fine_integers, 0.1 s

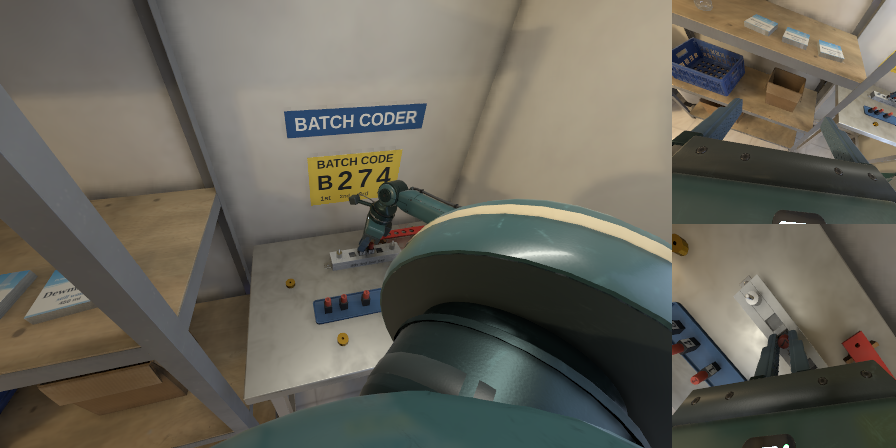R 384 -530 69, 28 15 -95, 47 -88 0, 15. L 283 373 352, 76 -41 -49, -47 -88 2, 110. Base. Head -49 39. Camera 86 -65 596, 51 -59 -63, -75 -66 0
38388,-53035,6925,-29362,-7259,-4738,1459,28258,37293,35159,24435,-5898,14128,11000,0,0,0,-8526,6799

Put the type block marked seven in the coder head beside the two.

38391,-53040,6625,-29325,-7229,-4721,0,28261,37302,35165,24436,-5896,14132,11000,-20,0,-3,-8513,6799
